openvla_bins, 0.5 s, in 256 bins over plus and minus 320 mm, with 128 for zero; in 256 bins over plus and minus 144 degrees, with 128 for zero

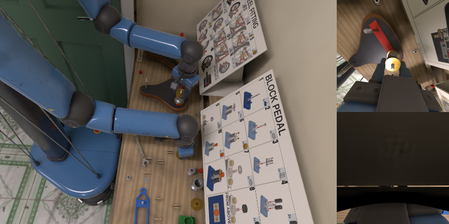R 54 159 894, 0 50 86, 14 86 -50, 24. L 52 -81 939, -11 52 85, 73 62 -28, 40. Base. Camera 865, 11 -52 -85

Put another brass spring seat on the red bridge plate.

128 128 128 128 128 128 39 128 129 130 128 128 128 138 128 128 128
